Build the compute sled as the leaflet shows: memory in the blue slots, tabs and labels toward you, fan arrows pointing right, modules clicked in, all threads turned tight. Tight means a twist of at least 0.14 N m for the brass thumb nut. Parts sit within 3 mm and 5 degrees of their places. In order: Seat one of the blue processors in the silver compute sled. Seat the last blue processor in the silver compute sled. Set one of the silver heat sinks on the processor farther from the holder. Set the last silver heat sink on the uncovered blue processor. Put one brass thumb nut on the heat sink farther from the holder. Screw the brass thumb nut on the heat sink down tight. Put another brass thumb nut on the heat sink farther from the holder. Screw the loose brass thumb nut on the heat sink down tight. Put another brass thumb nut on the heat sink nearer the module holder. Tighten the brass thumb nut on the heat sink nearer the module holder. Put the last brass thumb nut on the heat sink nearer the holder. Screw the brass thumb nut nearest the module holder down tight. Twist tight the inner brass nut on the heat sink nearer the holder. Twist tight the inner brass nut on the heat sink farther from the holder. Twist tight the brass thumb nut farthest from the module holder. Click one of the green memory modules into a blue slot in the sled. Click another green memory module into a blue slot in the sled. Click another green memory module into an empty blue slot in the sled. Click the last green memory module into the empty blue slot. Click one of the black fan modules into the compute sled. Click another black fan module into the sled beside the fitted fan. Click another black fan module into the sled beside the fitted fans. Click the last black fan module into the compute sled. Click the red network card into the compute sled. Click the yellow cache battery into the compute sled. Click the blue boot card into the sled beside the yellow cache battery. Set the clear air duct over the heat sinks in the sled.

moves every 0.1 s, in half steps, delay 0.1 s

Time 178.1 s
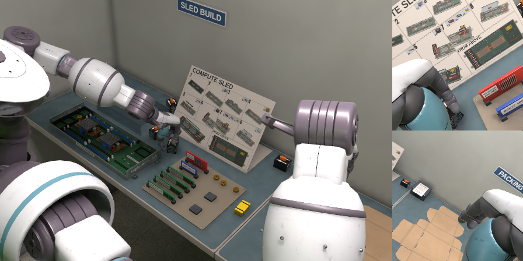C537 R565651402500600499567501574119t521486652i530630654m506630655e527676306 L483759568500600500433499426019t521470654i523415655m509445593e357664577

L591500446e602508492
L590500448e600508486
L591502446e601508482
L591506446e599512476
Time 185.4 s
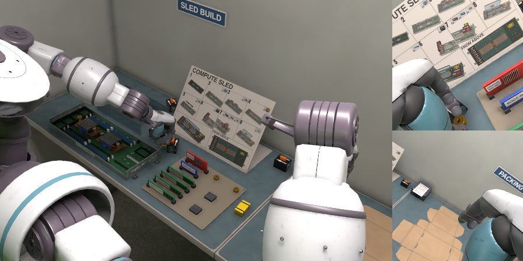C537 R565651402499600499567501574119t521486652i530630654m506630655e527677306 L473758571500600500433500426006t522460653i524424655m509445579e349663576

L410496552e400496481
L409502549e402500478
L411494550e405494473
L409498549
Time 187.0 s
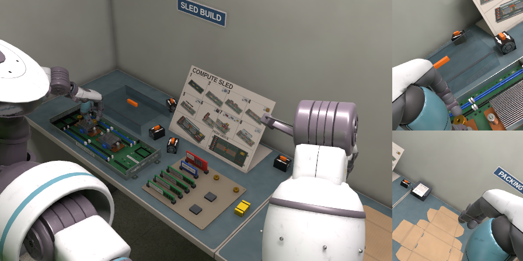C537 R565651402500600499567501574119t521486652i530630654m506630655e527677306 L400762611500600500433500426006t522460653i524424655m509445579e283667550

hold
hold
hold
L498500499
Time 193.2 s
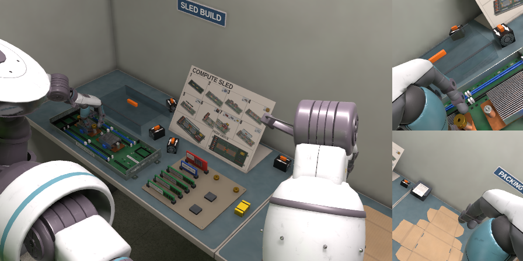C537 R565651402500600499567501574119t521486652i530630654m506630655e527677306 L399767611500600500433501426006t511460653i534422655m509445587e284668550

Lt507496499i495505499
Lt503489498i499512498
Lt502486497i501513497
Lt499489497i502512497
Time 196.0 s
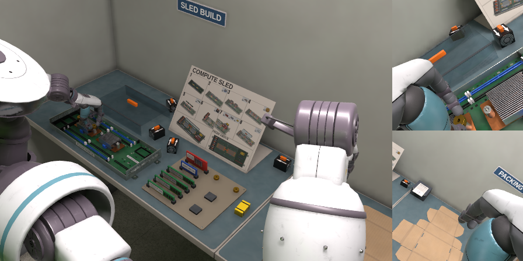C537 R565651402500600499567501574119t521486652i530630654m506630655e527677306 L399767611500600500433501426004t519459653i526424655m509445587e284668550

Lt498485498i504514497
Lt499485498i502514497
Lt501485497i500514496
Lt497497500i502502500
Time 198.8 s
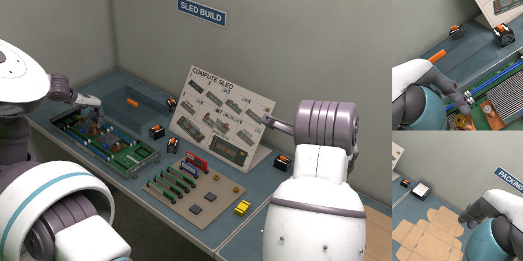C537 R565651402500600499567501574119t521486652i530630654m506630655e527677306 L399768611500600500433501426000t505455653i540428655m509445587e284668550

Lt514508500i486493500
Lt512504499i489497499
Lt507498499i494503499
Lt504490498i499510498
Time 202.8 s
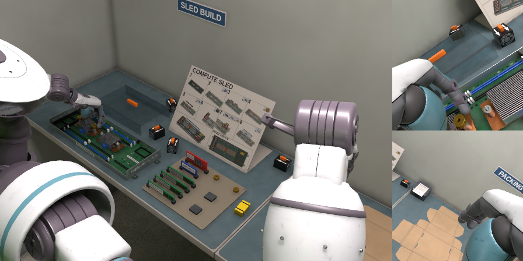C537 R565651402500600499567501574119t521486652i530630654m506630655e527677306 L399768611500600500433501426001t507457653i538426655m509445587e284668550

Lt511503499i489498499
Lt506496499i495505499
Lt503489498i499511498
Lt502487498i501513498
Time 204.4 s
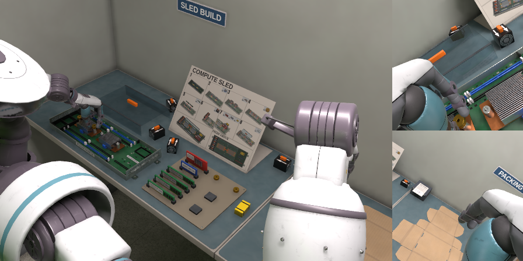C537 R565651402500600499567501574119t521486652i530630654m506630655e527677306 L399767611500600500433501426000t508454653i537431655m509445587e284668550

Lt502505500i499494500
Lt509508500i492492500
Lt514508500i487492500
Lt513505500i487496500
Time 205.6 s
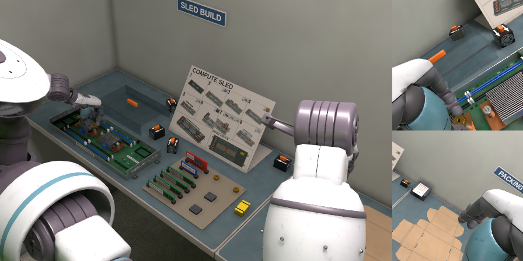C537 R565651402500600499567501574119t521486652i530630654m506630655e527677306 L399767611500600500433501426004t518459653i526424655m509445587e284668550

Lt498486498i505513497
Lt499486498i504513497
Lt500486498i502514497
Lt501486498
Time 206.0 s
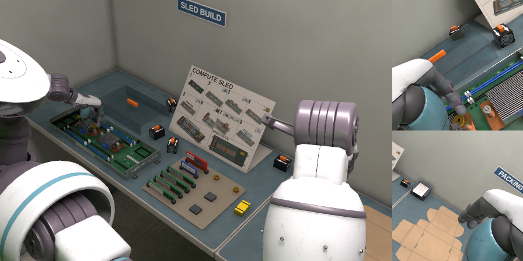C537 R565651402500600499567501574119t521486652i530630654m506630655e527677306 L399767611500600500433501426000t512456653i533427655m509445587e284668550

Lt497498500i502502500
Lt496501500i504499500
Lt496502500i505498500
Lt499504500i501496500
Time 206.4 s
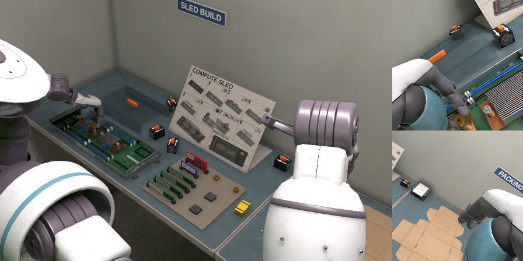C537 R565651402500600499567501574119t521486652i530630654m506630655e527677306 L399767611500600500433501426000t507454653i537429655m509445587e284668550

Lt506507500i494493500
Lt513509500i488492500
Lt514507500i486493500
Lt510502499i491499499
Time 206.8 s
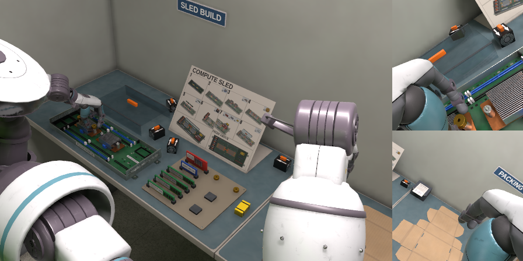C537 R565651402500600499567501574119t521486652i530630654m506630655e527677306 L399767611500600500433501426008t515462653i531421655m509445587e284668550

Lt505494499i496506499
Lt503488498i500512498
Lt502487498i501513498
Lt499489497i502512497
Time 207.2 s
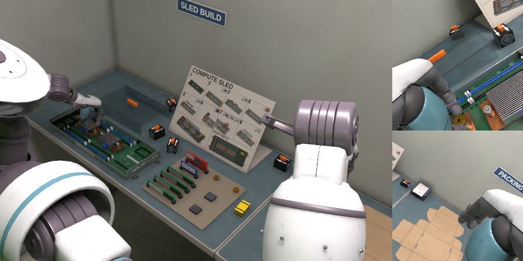C537 R565651402500600499567501574119t521486652i530630654m506630655e527677306 L399767611500600500433501426005t522460653i524424655m509445587e284668550

L500502500t498489497
Lt497488497i504512496
Lt497488497i505512496
Lt497486497i505513496
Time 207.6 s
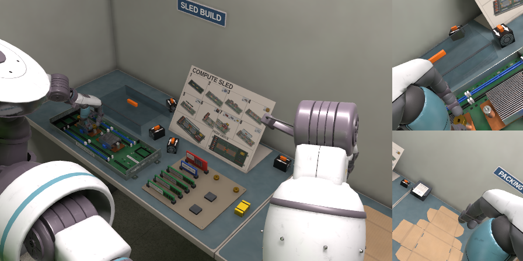C537 R565651402500600499567501574119t521486652i530630654m506630655e527677306 L399767611501600500433501426004t519459653i525424655m509445587e284668550

Lt498485498i504513497
Lt499485498i503514497
Lt500485498
Li499513496
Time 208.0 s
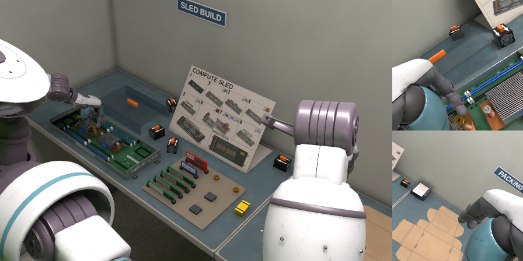C537 R565651402500600499567501574119t521486652i530630654m506630655e527677306 L399767611500600500433501426000t511456653i535428655m509445587e284668550

Lt496499500i503500500
Lt496502500i505498500
Lt497503500i503496500
Lt503506500i497493500
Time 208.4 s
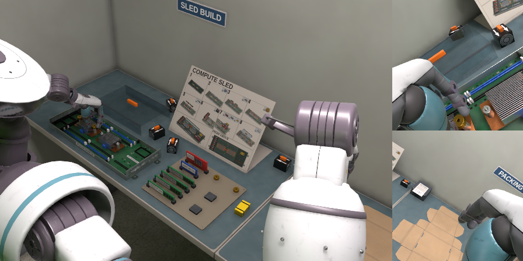C537 R565651402500600499567501574119t521486652i530630654m506630655e527677306 L399767611500600500433501426000t506455653i538429655m509445587e284668550

Lt510508500i490492500
Lt515508500i487493500
Lt512504499i489497499
Lt507497499i494503499
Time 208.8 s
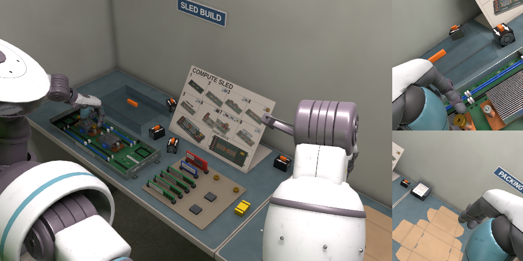C537 R565651402500600499567501574119t521486652i530630654m506630655e527677306 L399768611500600500433501426010t518463653i528420655m509445587e284668550

Lt503490498i498510498
Lt502487498i501513498
Lt499488498i502513498
Li503512497
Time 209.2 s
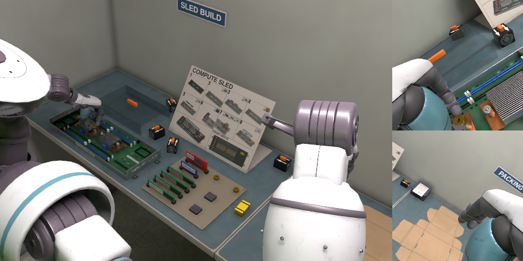C537 R565651402500600499567501574119t521486652i530630654m506630655e527677306 L399768611500600500433501426006t522460653i524423655m509445587e284668550

Lt498488497
Lt498488497i504512496
Lt498487497i505513496
Lt498486497
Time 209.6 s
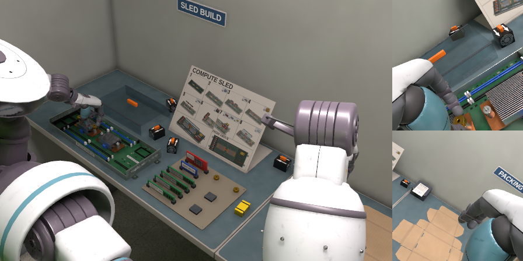C537 R565651402500600499567501574119t521486652i530630654m506630655e527677306 L399767611500600500433501426004t517459653i528425655m509445587e284668550

Lt499485498i503513497
Lt500485498i502513497
Li501513497
Lt497498500i503502500
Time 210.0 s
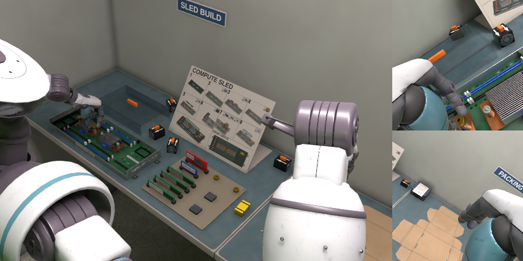C537 R565651402500600499567501574119t521486652i530630654m506630655e527677306 L399767611500600500433501426000t510455653i534428655m509445587e284668550

Lt495501500i504498500
Lt496502500i504497500
Lt501505500i500495500
Lt508508500i493492500
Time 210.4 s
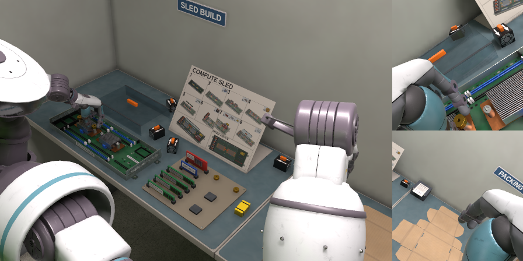C537 R565651402500600499567501574119t521486652i530630654m506630655e527677306 L399768611500600500433501426000t505455653i539428655m509445587e284668550

Lt513509500i487492500
Lt514507500i487494500
Lt509500499i492501499
Lt505492498i497508498
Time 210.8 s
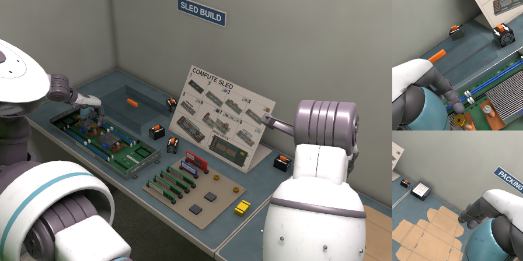C537 R565651402500600499567501574119t521486652i530630654m506630655e527677306 L399768611500600500433501426011t518463653i527420655m509445587e284668550

Lt502487498i500513498
Lt499488498i501513498
Li502512498
Lt498489497i503511497
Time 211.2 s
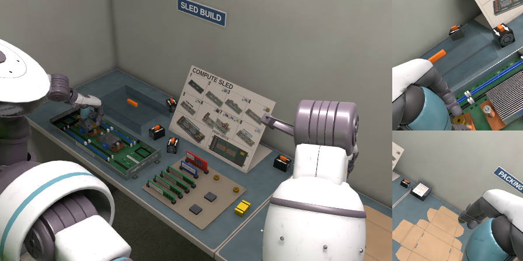C537 R565651402500600499567501574119t521486652i530630654m506630655e527677306 L399767611501600500433501426005t521460653i524424655m509445587e284668550

Lt498488497i505512496
Lt497487497i505512496
Lt497486497i505513496
Lt498485498i504513497
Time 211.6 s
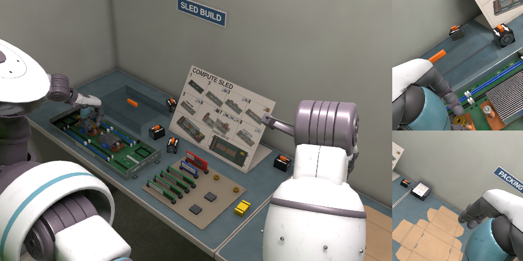C537 R565651402500600499567501574119t521486652i530630654m506630655e527677306 L399767611500600500433501426004t517459653i528425655m509445587e284668550

Lt499485498i503514497
Lt500485498
Lt497496500i502502500
Lt496500500i503499500
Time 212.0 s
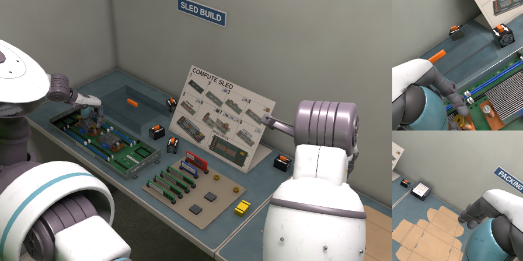C537 R565651402500600499567501574119t521486652i530630654m506630655e527677306 L399767611500600500433501426000t510454653i536430655m509445587e284668550

Lt496502500i504498500
Lt499503499i502496499
Lt505506500i496493500
Lt511508500i489492500
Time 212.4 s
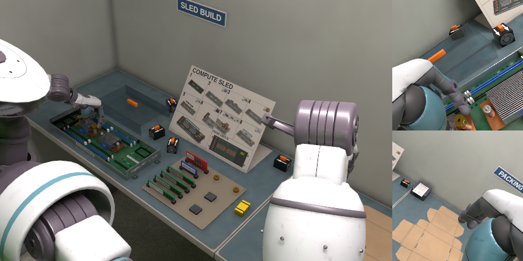C537 R565651402500600499567501574119t521486652i530630654m506630655e527677306 L399768611500600500433501426000t505456653i540428655m509445587e284668550

Lt514508500i486493500
Lt511503499i489498499
Lt507496499i495505499
Lt503489498i499511498
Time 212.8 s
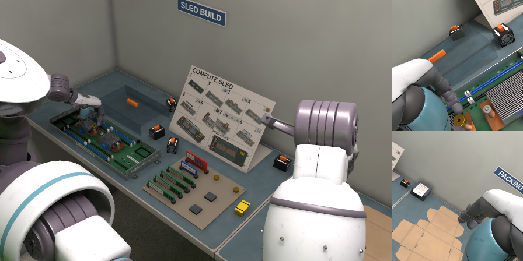C537 R565651402500600499567501574119t521486652i530630654m506630655e527677306 L399768611500600500433501426011t520464653i525420655m509445587e284668550

Lt502487498i501513498
Lt499488497i502512497
Lt498488497i503512497
Lt497488497i504512497
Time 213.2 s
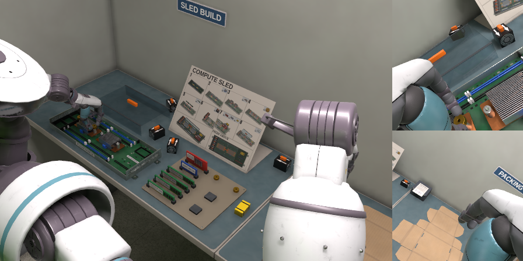C537 R565651402500600499567501574119t521486652i530630654m506630655e527677306 L399767611500600500433501426005t522460653i524423655m509445587e284668550

Lt498487497i505513497
Lt498487498i505513497
Lt498486498i504513497
Lt499485498i502513497
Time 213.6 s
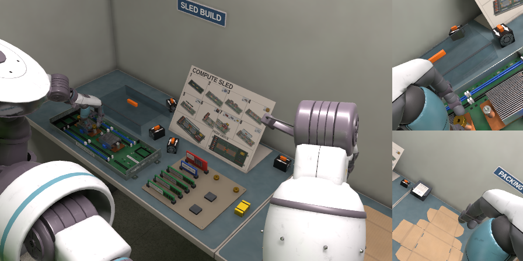C537 R565651402500600499567501574119t521486652i530630654m506630655e527677306 L399767611500600500433501426002t514458653i531426655m509445587e284668550

Li501513497
Lt502486498i500513496
Lt497499500i504501500
Lt495501500i505498500
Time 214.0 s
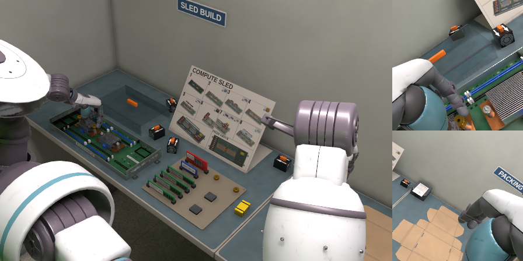C537 R565651402500600499567501574119t521486652i530630654m506630655e527677306 L399767611500600500433501426000t509454653i535430655m509445587e284668550

Lt497503500i504496500
Lt502506500i499494500
Lt509508500i491492500
Lt514508500i486492500
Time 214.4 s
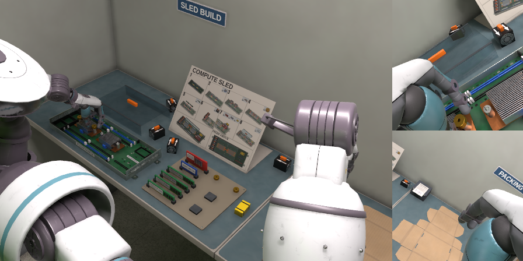C537 R565651402500600499567501574119t521486652i530630654m506630655e527677306 L399768611500600500433501426002t507457653i538425655m509445587e284668550

Lt513505499i487496499
Lt508499499i493502499
Lt504492498i498509498
Lt502487498i501513498
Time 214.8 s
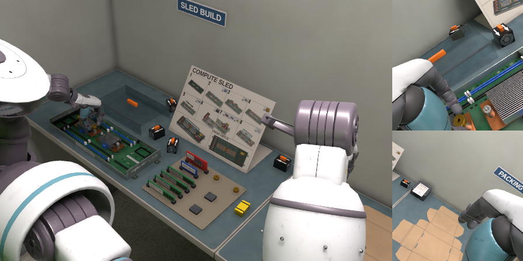C537 R565651402500600499567501574119t521486652i530630654m506630655e527677306 L399768611500600500433501426010t521463652i524420655m509445587e284668550

Lt499488498i501512498
Li502512497
Lt498489497i503512497
Lt498488497i505512496
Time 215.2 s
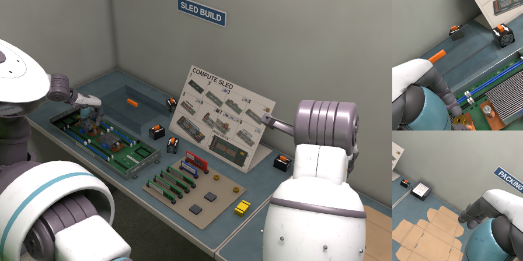C537 R565651402500600499567501574119t521486652i530630654m506630655e527677306 L399767611501600500433501426005t521459653i524424655m509445587e284668550

Lt496487497i505513496
Lt497486497i505513496
L500502500t498485498i504513497
Lt499485498i502514497
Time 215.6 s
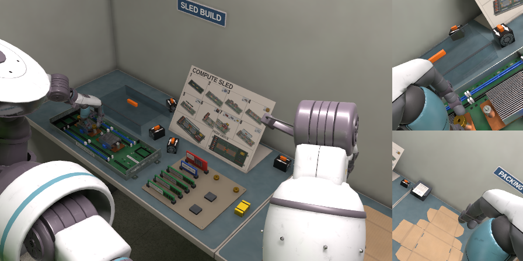C537 R565651402500600499567501574119t521486652i530630654m506630655e527677306 L399767611500600500433501426003t515458653i531425655m509445587e284668550

Lt501485498
Lt497497500i503502500
Lt496500500i504499500
Lt496502500i505498500
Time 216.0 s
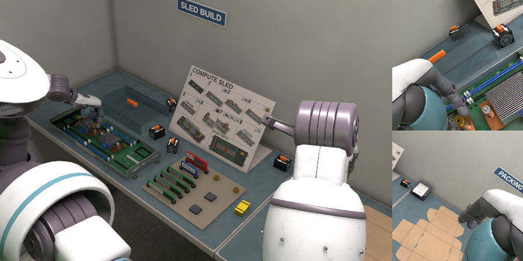C537 R565651402500600499567501574119t521486652i530630654m506630655e527677306 L399767611500600500433501426000t508454653i536430655m509445587e284668550

Lt500504500i501496500
Lt506507500i494493500
Lt513508500i488492500
Lt514507500i486493500
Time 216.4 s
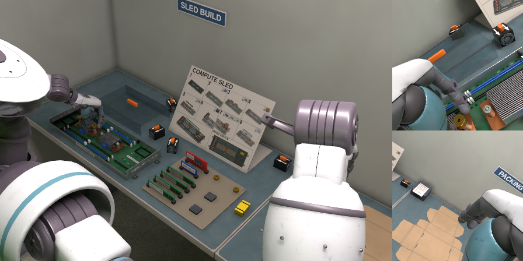C537 R565651402500600499567501574119t521486652i530630654m506630655e527677306 L399768611500600500433501426002t508458653i538425655m509445587e284668550

Lt510502499i491499499
Lt505494498i496506498
Lt503488498i500512498
Lt502487498i501513498
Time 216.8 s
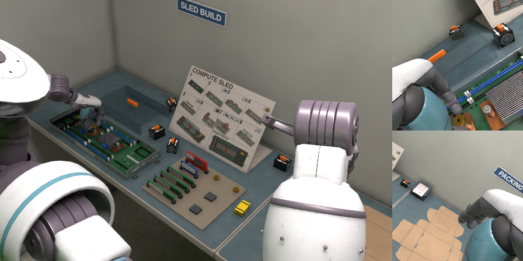C537 R565651402500600499567501574119t521486652i530630654m506630655e527677306 L399768611500600500433501426008t521462652i524421654m509445587e284668550

Lt499489497i502512497
Lt498488497i503512497
Lt497488497i504512496
Lt497487497i504513496
